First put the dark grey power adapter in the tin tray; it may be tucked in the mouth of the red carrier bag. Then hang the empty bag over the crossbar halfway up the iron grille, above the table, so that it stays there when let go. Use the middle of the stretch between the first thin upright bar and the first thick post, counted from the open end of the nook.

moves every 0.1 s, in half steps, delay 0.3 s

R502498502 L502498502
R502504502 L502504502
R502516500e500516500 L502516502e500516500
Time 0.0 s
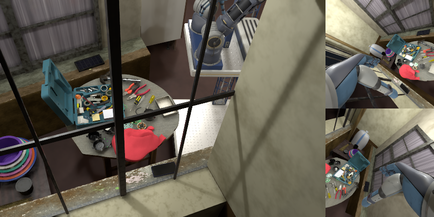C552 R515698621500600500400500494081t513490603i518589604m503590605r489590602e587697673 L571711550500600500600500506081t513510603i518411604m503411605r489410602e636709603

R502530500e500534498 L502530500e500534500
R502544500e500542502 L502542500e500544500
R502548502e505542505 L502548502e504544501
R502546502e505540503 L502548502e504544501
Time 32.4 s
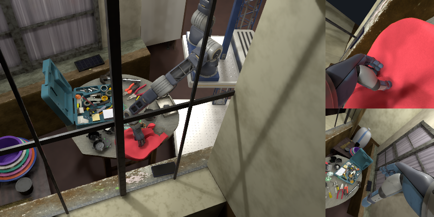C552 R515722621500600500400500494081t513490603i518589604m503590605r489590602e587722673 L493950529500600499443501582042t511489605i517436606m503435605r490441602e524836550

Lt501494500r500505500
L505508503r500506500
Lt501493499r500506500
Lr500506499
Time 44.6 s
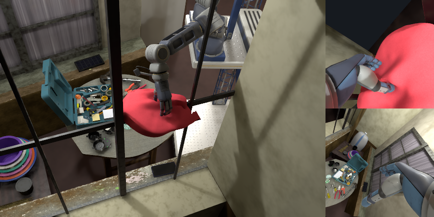C552 R515680621500600500400500494081t513490603i518589604m503590605r489590602e587680673 L517759452494600496460501591062t513498604i518424605m503423605r490423602e567716538

hold
hold
hold
hold
hold
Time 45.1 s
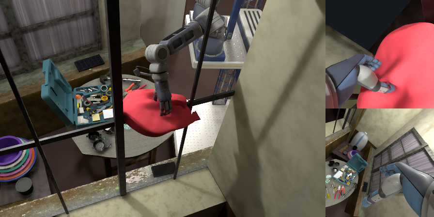C552 R515680621500600500400500494081t513490603i518589604m503590605r489590602e587680673 L517759452494600496460501591062t513498604i518424605m503423605r490423602e567716538

L505498503
hold
hold
hold
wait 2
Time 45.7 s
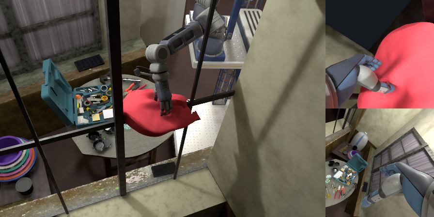C552 R515680621500600500400500494081t513490603i518589604m503590605r489590602e587680673 L517759452494600496460501591062t513498604i518424605m503423605r490423602e568715538

hold
L498486500498502502500
L492474499497506507500
L481464495494512511500
L470460491493518516500
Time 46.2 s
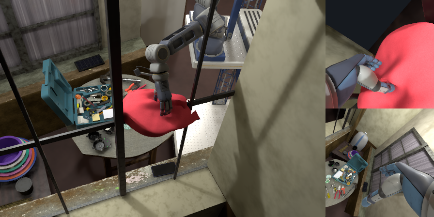C552 R515680621500600500400500494081t513490603i518589604m503590605r489590602e587680673 L516758452493600496460501592062t513498604i518424605m503423605r490423602e568715538

L455468488489520518500
L446482483488518521500
L439490481488518521500
L439494481489518520500t500494500i500504500m500505500r500505500
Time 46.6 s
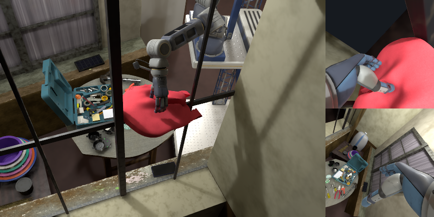C552 R515680621500600500400500494081t513490603i518589604m503590605r489590602e587680673 L509751450482598492471503596062t513498604i518424605m503423605r490423602e568715538

L440498483489516518500
L442502484489512516500i500504500m500505500r500505500
L449508489492510512500t500497500m500501500r500506500
L460514493495508507500t500489500i500506500m500503500r500506500
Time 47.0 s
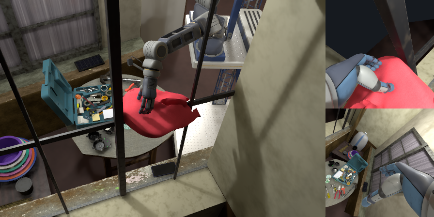C552 R515680621500600500400500494081t513490603i518589604m503590605r489590602e587680673 L495750445467593487483508598055t513494604i518426605m503427605r490426602e564720535

L477524498498504500500t500497500i500501500m500501500
L494534499501500494500t500493500i500504500m500503500r500503500
L500536502502500491500t500493499i500505499m500505499r500504500
L502538502502500491500t500495500i500504500m500504500
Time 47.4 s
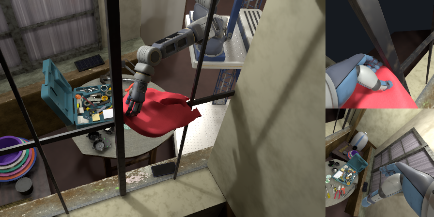C552 R515680621500600500400500494081t513490603i518589604m503590605r489590602e587680673 L485754443461591486488511599044t513487605i518431606m503430605r490433602e559726534

L502536500503500493500i500503500m500504500r500504500
L504530497503500495500i500502500m500503500r500504500
L507522493i500502500r500504500
L507518493t500498500i500503500m500503500r500504500
